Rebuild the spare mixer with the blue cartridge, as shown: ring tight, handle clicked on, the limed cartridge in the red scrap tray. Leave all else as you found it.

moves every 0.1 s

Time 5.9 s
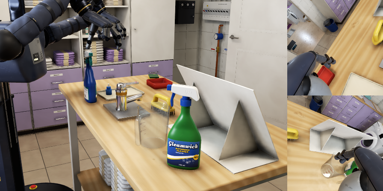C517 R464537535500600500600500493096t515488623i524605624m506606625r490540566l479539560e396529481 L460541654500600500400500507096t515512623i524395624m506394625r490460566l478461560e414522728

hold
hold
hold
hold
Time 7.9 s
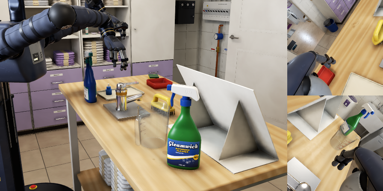C517 R475567583500600499553500415064t515508624i524586626m506586625r490541566l479539560e430509532 L460541654500600500400500507096t515512623i524395624m506394625r490460566l478461560e414522728

R505521519501510499500
R503520512500506500500
R502518507500503500500
R501514504
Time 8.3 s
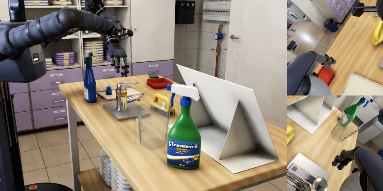C517 R477576590500600500544500410064t515507624i524586626m506586625r490540566l479539560e434513541 L461541654500600500400500507096t515512623i524395624m506394625r490460566l478461560e414522728

R500510501
R499505500
hold
hold
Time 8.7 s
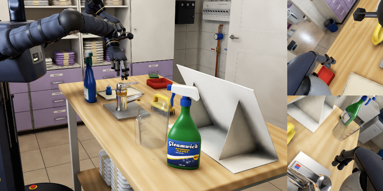C517 R476578590500600500544500410064t515507624i524586626m506586625r490540566l479539560e434515541 L460541653500600500400500507096t515512623i524395624m506394625r490460566l478461560e414522728

R500504500t500505500i500497500m500496500
R499509500500501500500i500496500m500495500
R499514499t500505500i500496500m500495500
R499515499i500499500m500499500
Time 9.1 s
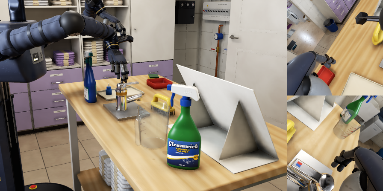C517 R476583590500600500543500410055t515512624i524582626m506582625r490540566l479539560e435517541 L460541654500600500400500507096t515512623i524395624m506394625r490460566l478461560e414522728

R499516499t500511499i500495500m500495499r500500498l500500498
R499515500t500503500i500498500m500498500r500499500l501500500e502506501
R499513500t500511499i500493499m500493499r500500498l500500498e501503502
R499511500t500503500i500495499m500496500r500500501l500500501
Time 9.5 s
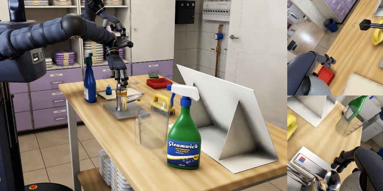C517 R476589590500600500543500410044t515518624i524577625m506577625r490540565l479539558e436519541 L460541654500600500400500507096t515512623i524395624m506394625r490460566l478461560e414522728

R500507500t500498500i500495500m500495500
Ri500496500m500496500
Ri500501500m500496500
Rt500502500i500499500m501500500
